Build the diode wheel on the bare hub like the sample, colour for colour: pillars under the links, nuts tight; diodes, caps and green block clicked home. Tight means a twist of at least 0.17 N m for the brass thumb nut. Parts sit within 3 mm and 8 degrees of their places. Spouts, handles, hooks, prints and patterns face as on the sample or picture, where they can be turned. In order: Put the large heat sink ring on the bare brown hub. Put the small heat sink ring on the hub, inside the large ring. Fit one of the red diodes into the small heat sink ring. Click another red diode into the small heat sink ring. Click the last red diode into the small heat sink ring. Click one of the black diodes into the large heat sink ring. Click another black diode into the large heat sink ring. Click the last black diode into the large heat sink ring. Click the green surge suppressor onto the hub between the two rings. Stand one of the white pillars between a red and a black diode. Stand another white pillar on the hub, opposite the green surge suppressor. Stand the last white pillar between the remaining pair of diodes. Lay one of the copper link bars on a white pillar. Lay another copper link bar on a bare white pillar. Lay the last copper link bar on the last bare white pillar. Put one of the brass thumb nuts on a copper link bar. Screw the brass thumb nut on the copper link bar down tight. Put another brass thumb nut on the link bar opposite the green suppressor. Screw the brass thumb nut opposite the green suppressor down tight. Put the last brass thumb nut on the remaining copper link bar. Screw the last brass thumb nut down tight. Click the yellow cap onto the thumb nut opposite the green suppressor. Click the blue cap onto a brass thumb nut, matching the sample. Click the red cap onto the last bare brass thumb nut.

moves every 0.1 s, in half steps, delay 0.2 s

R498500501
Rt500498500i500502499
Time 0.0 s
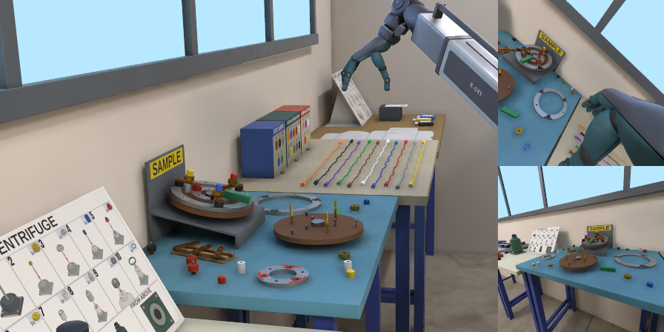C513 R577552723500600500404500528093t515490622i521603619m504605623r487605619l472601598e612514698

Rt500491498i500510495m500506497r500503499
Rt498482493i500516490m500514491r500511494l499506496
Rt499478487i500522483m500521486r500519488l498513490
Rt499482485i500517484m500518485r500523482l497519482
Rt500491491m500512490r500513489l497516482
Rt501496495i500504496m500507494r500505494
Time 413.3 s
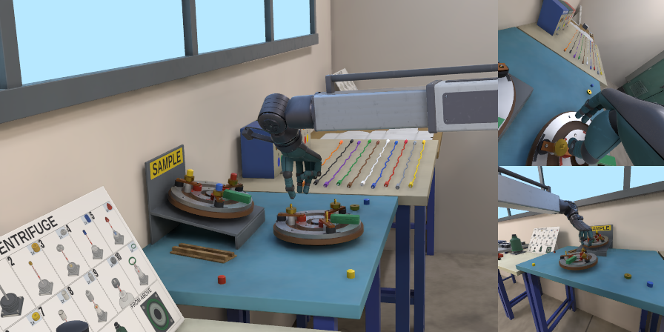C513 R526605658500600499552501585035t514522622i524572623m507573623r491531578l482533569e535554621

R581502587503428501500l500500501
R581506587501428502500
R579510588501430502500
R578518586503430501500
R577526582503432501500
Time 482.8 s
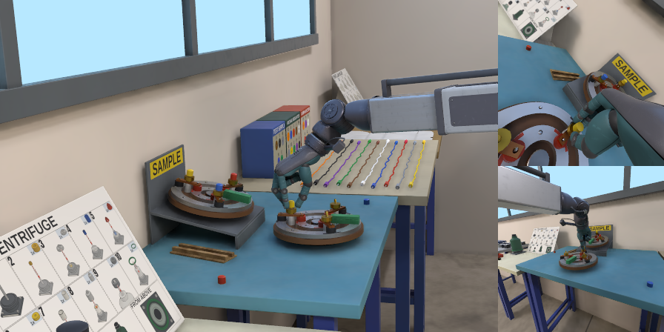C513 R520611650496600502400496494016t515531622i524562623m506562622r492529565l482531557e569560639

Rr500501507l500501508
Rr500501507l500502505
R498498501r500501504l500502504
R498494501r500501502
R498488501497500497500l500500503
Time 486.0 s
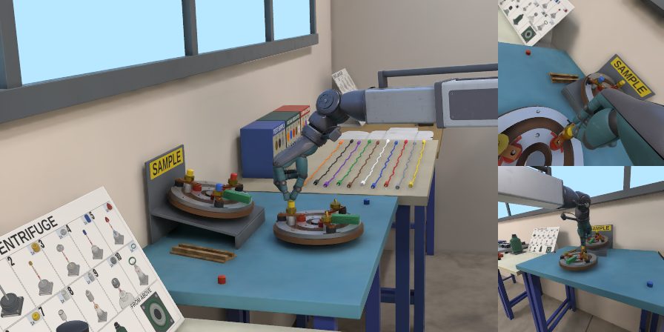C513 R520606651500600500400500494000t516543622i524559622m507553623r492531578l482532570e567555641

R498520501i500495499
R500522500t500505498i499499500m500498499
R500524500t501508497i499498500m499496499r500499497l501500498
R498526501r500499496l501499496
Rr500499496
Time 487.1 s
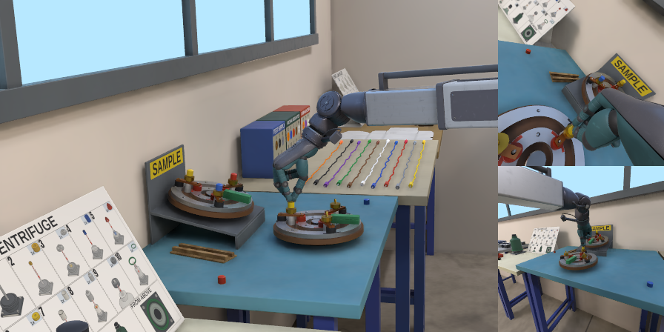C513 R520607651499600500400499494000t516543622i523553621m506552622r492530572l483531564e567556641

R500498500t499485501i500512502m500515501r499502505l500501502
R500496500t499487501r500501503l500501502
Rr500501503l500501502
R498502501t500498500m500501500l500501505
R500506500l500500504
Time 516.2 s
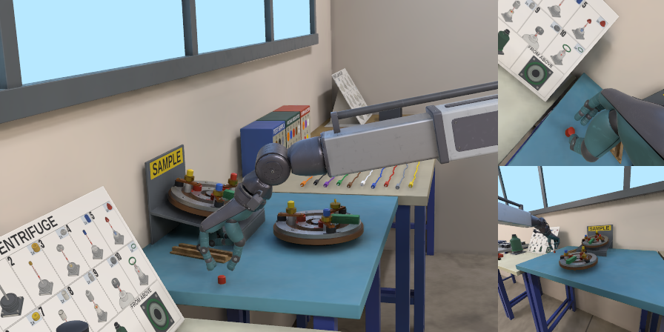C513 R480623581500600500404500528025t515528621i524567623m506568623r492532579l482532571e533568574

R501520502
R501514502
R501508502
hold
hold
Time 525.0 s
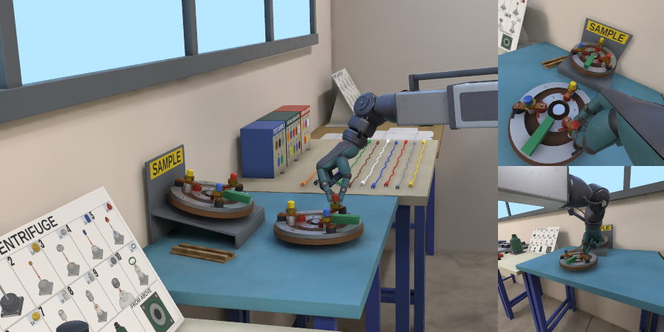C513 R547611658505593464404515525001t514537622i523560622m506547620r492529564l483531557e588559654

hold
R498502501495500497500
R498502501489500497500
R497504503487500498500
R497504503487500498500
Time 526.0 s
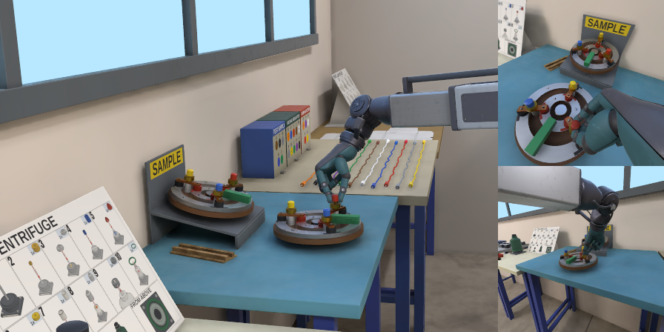C513 R547611659508587452405521523002t515537622i523560622m506546620r492529564l483531557e586561660

R497502499t503510497i499495499
Rt504511496i499494498m500501500
Rt504513495i499493498
Rt504514495i499492498m500499500r500500498
hold
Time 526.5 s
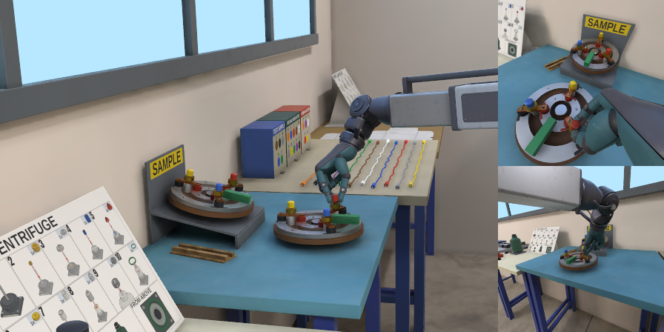C513 R547611658508587452405521523002t515537622i523561622m506547620r492529564l483531557e586561660

Rt504513495
hold
Rt503510497i499493499r500500499l501500500
Rt501503499i500498500l501500500
Rt500499500i500501500m500501500r499500500l500500501
Rr499500500l500500501
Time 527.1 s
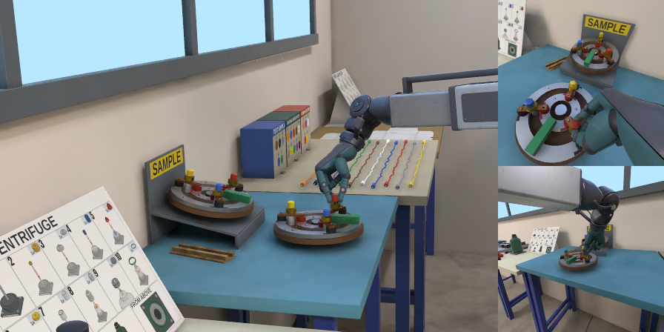C513 R547611659508587452405521523001t515537622i523561623m506546620r492529564l483531556e586561660

Ri500501500m500502500r500501500
Rt501500499i500502500m500503500r500500499
Rt501498499i500503500m500505501r500500499
Rt501494499i500507500m501513502r500500503l500500504
Rt501491500i500508500m501523504r500499506
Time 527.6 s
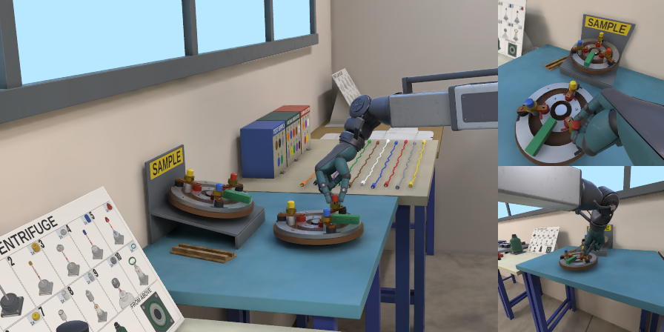C513 R547611658508587452405521523005t514535622i524563623m505547619r492529565l483531557e586561660

Rt500494500i500505500m501526504r499501509l500501509
Rt500498500m501525504l500500505
Ri500499500m500514502l500501504
Ri500498500m500497501r500501503l500501502
R500498500504500501500i500497500m500492500r500501503l500501502
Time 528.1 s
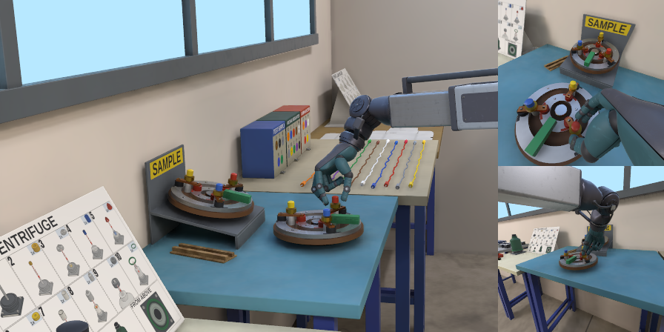C513 R547611658508587452405521523031t515527622i524570623m507575622r491530574l482531565e586561660

R499494498509500501500i500498500m500492500l500501502
R499490496516500503500r500501502l500500504
R499488496525500505500l500500504
R498488494527500504500
R500488494527500504500
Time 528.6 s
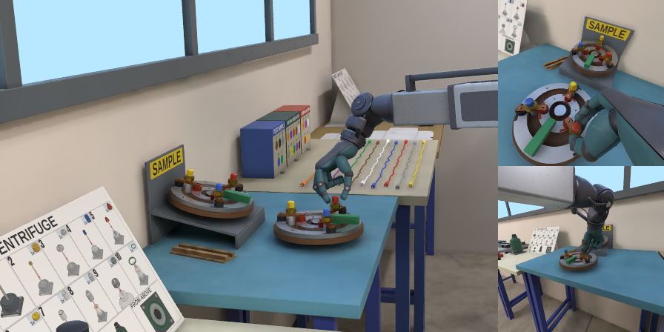C513 R547610658506591460405517524025t515527622i523567623m506568623r491531578l482532569e587559657

R500490494527500504500
R498490492527500504500
R498488494527500504500
R498488494527500504500
R498490494522500503500
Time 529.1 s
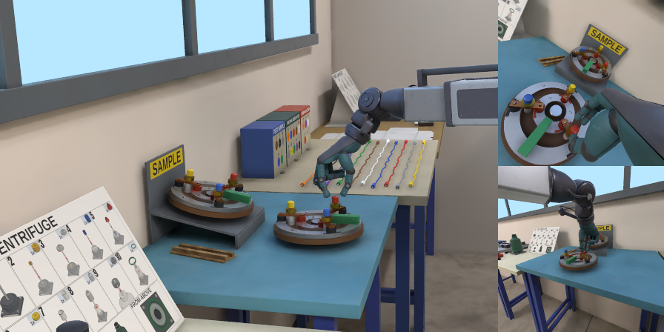C513 R547607657502599484404507528025t515527622i523567623m506568623r491532579l482532570e590555644

R499494496518500503500
R499498498
hold
hold
hold
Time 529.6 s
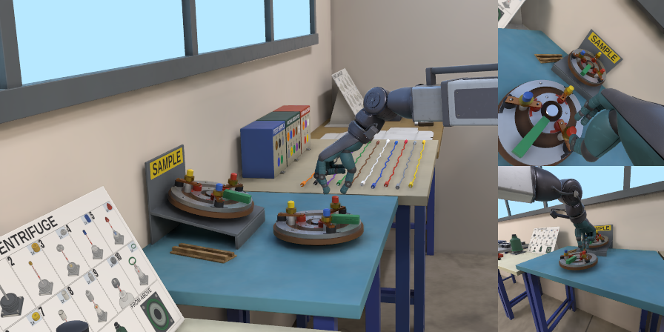C513 R547605657500600500404500528025t515527622i523567623m506568623r491532579l482532570e592554635

hold
Rt500502500i500497500m500497500
Rt500504500i500495500m500495500
Ri500495500
Rt500504500i500495499m500495500
Rt500503500i500495499m500495500
Rt500503500m500495500
Rt500503500i500499500m500495500
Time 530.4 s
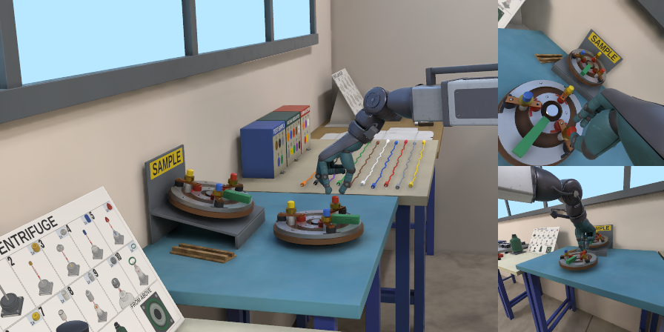C513 R547605657500600500404500528015t515531622i523562623m506562623r491532579l482532570e592554635

Rt500504500m500495500
Ri500499500m500495500
Rt499504500i500496499m500496500
Rt499504500i500496499m500497500
Rt500504500i500496499
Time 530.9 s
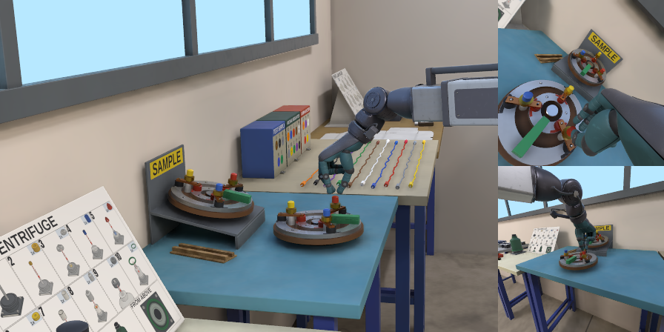C513 R547605657500600500404500528005t516536622i524559622m506554623r491532579l482532570e592554635

Rt500504500i500497499
R498504501t500504500i500497499
R498508501t500503499i500499500m500498499r500500499
R500510500t501507497i499498500m499495498r500499496l501500498
R500512500m499496498l502499496
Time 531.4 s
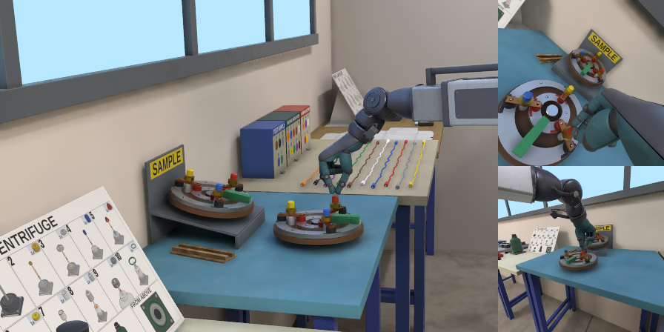C513 R547606657500600500404500528000t515541622i524553620m507552623r491532579l482532570e592554635

R498512501t500503499i500499500m500498499r500499496
R498516501t500505498i500498499m500496498r500499496l501499497
R498520501t501506498m500495499r500499496l500500498
R497524499r500499496l500500498
R497522499r500499496
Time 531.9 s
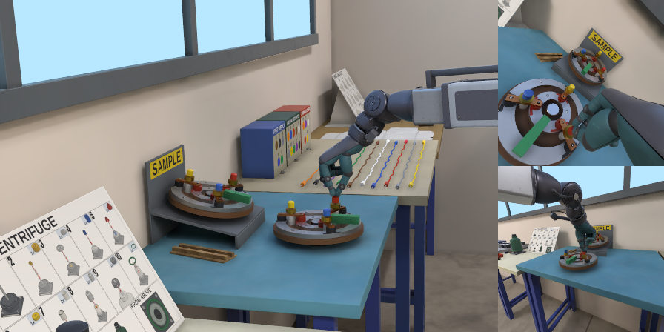C513 R547607657500600500404500528000t515542621i523552620m506550622r492530575l483531566e592556635

Rr500500497
R495520497
Rt500509497i499498500m500499500r500500497l501500499
Rt500510496i499497499m500499499r500500496l501500498
Rt501512496m500498499r500499496l501500497
R495522497t501513495i499496499r500499496
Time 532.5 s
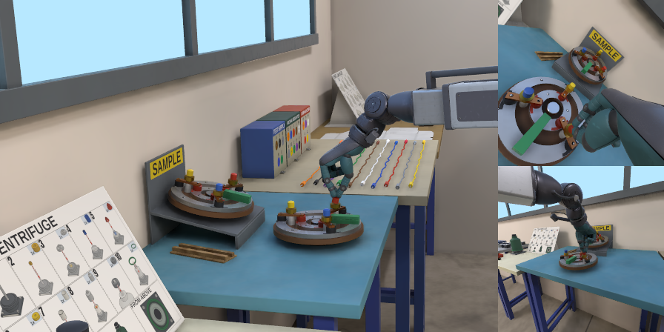C513 R548608657500600500404500528000t516541621i523552620m506545621r492530571l483531563e592556635

R495524497r500500496l501500498
hold
R495526497r500500497l500500498
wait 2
R495514497t501511496i499498500m500500499l500500501
R495502497t500501498i500505501m501509501r499500503l501500502
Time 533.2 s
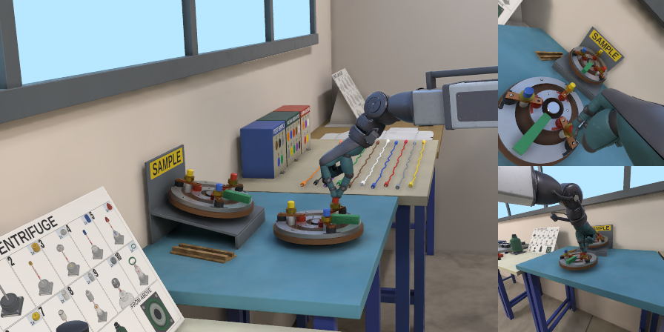C513 R548608657500600500404500528000t516541621i523551620m506545621r492529565l483531557e592556635

R495496497t499490500i501513502m500518502r499501509l500501508
R497494499t499486501i502515503m500519502l500502512
Ri501511502m500515502
R500500500t500494501i500505500m500507501r500501503
R498504501m500502500r500501503l500501503
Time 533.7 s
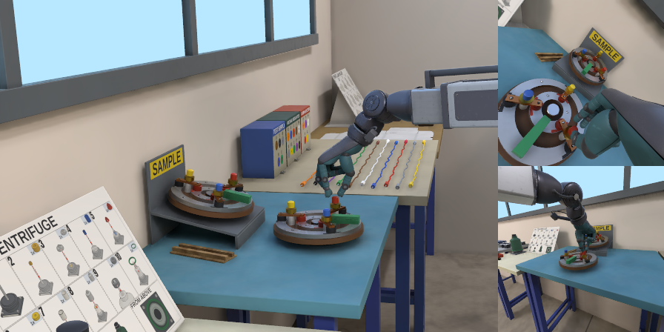C513 R547607657500600500404500528018t515531622i524565623m506564622r492530574l482531566e592555635

R498506501
R498508501r500501502
R498510501l500500501
R498512501
R500510500
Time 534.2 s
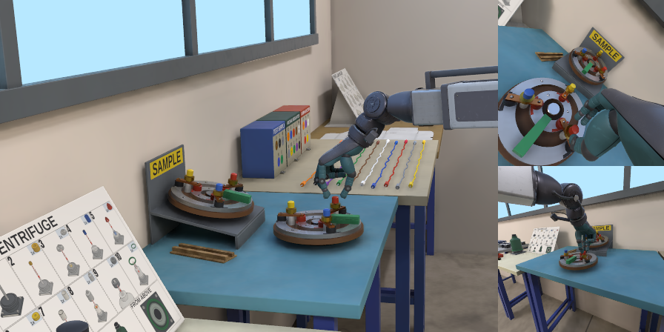C513 R547608657500600500404500528025t515528622i524567623m506567623r492531578l482532570e592556635

R500508500
R498506501
hold
hold
hold
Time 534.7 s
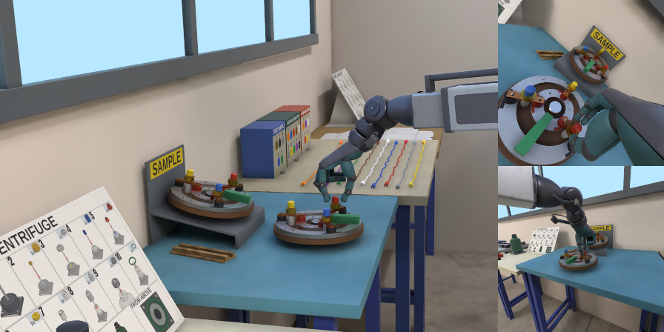C513 R547610657500600500404500528025t515528622i524567623m506567623r492532578l482532570e592558635

Rt500504500i500497500m500497500
Rt500506500i500496500m500495500
Ri500496500
Rt500505500i500495500m500495500
Rt500505500i500496499m500495500
Rt500499500i500496499m500495500
Rm500495500
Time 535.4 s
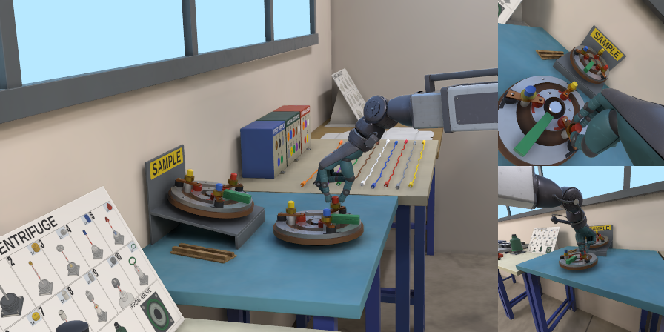C513 R547610657500600500404500528014t515533622i524563623m506562623r492532578l482532570e592558635

Rt500499499i500499500m500501500
Rm500501499
hold
Ri500499500
Ri500498499
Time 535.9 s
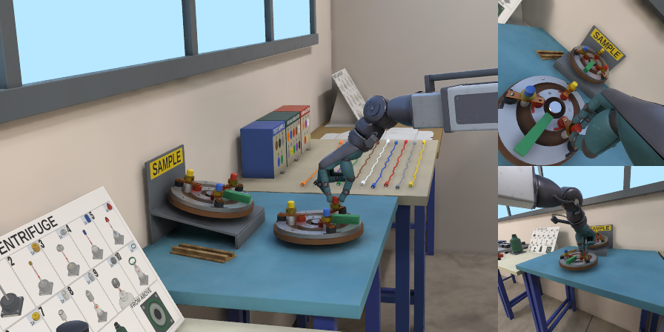C513 R547610657500600500404500528012t515532622i524559622m507560623r492532578l482532570e592558635

Ri500496499m500501500
Rt500503499i499500500m499500500r500500499
Rt501508498i499498500m500497499r500499497l501500498
Rt501507498m500497499r500499496l501499496
Ri499497499r500499496l502499496
R498498501t500506498i499496499r500499496l501499496
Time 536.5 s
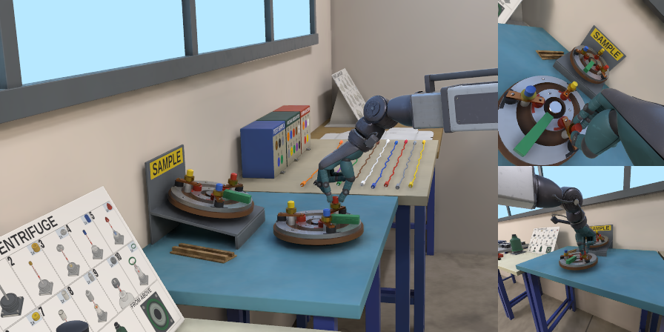C513 R547610657500600500404500528011t515534622i524559622m506559622r492531578l482532570e592558635

R498496501t501508498m500497499r500499496l501500496
Ri499495499r500499496l501500496
Rt501510497m500496499r500499496l501500496
Rt501511496i499494498m499495498r500499496l501500496
Rt501512495r500499496l501500496
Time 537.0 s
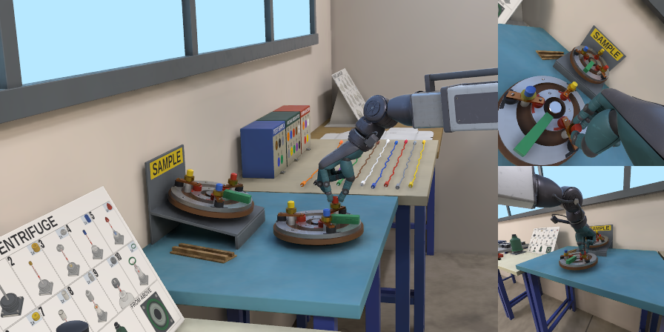C513 R547610657500600500404500528009t515534622i523558622m507559622r492530571l483531562e592558635

Rr500499496l500500497
Rt501513495i499493498m500495497r500500496
Rm500495498
hold
Rt501507498i499497499m500497499r500500499
Rt500500499i500501500m500500499r500500501
Rt500499500m500501500
Ri500501500
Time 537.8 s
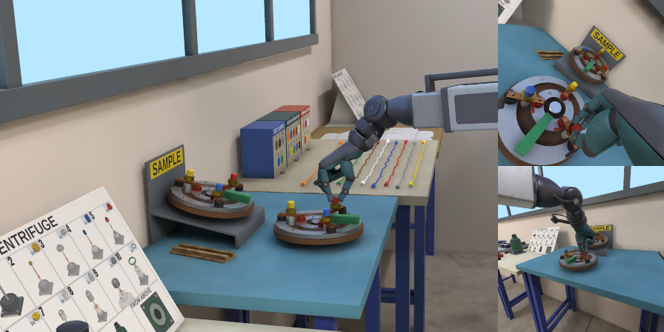C513 R547610657500600500404500528008t515534622i524558622m506558622r492529565l483531557e592558635

Rt500499500i500501500m500501500
Ri500501500m500502500
Rt500495500i500505500m500505500l500500501
Rt500492500i500511501m500510501r499501504l500500502
Rt500489500i500514501m500513501r499501506l499500509
Rt500489500i500515500m500513500r500501504l500500506
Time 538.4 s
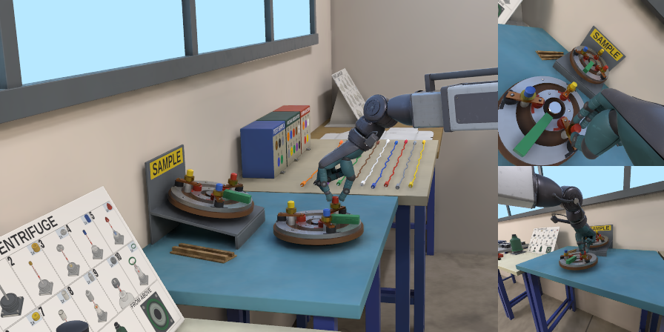C513 R547610657500600500404500528015t515531622i524561622m506562622r492529566l483531557e592557635

Rt500489500i500514500m500512500r500501503l500501508
Rt500489500i500512500m500511500r500501503l500501506
Rr500501503l500501506
Ri500502500r500501503
Rr500501502
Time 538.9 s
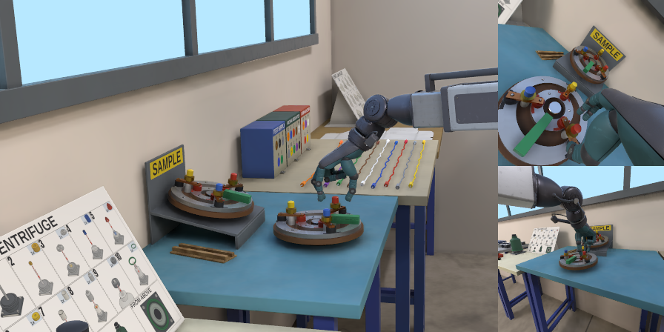C513 R547610657500600500404500528053t515514622i524583623m506581623r492530574l482531566e592557635

hold
R498496501l500501501
R498492501
R500482500
R500472500
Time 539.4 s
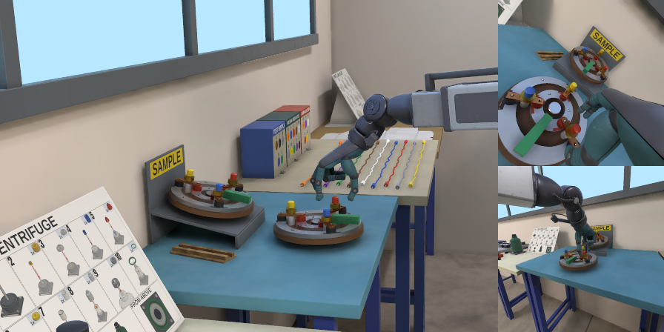C513 R547609657500600500404500528059t514510622i524585623m506585623r492532578l482532570e592557635

R500458500
R500446500
R500438500
R501438497
R504446494
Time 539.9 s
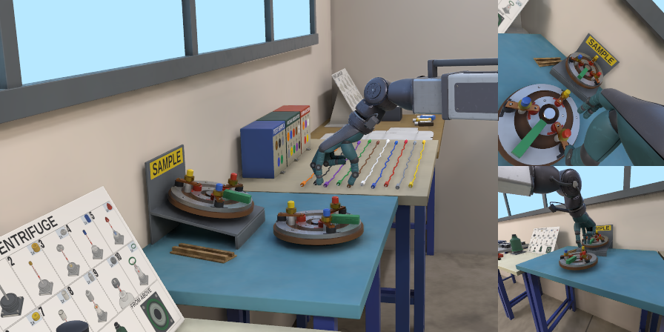C513 R547598656500600500404500528059t514510622i524585623m506585623r492532578l482532570e593549635

R506458494
R507472496
R507484496
R505492496
R501498497
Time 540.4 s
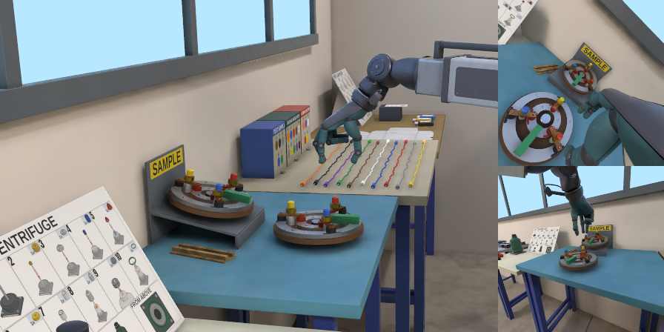C513 R549586655500600500404500528059t514510622i524585623m506585623r492532578l482532570e594539633

R499500498
hold
hold
hold
hold
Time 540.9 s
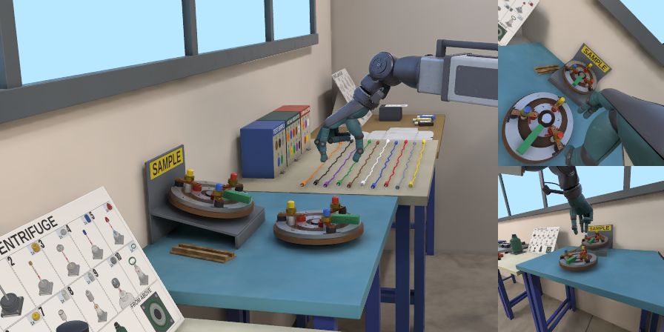C513 R550585654500600500404500528059t514510622i524585623m506585623r492532578l482532570e595538633

hold
hold
hold
hold
hold
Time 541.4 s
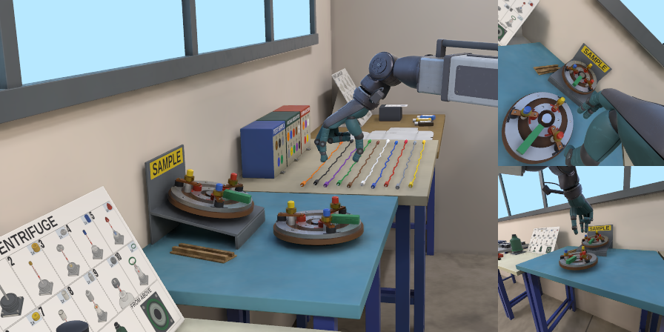C513 R550585654500600500404500528059t514510622i524585623m506585623r492532578l482532570e595538633

done
